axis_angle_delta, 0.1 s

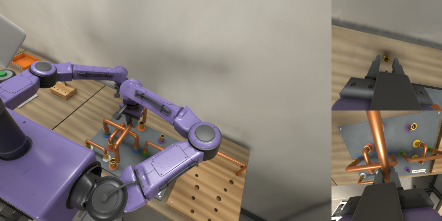R 423 -96 1062, 0 -1 -100, 2 -100 1, 21. L 688 99 936, 31 0 -95, 0 -100 0, 36. Base. Camera -39 -369 1741, 66 18 -73, 40 -91 14

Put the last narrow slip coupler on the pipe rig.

right position: -0.6 1.5 -0.2; rotation: 0.19 0.01 -0.98 2.7; gripper: 0.0
left position: -0.1 -0.2 -1.4; rotation: -0.31 -0.95 -0.01 0.4
base: 0.0 0.0 0.0
